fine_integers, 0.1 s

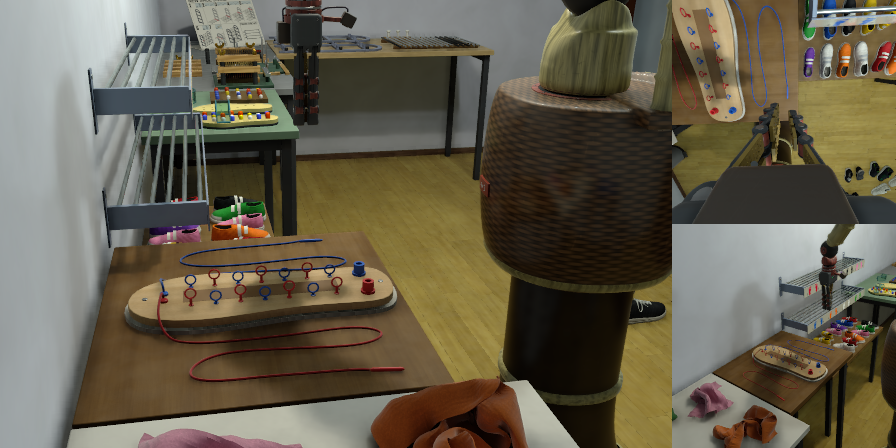R 547 -13 264, 0 0 -100, 13 -99 0, 15. Camera 576 1277 556, -6 -93 -37, -100 7 1
54712,-1331,26405,-31349,-1994,54,1450

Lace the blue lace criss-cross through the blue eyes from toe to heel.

54728,-1338,23542,-31347,-1994,55,1448
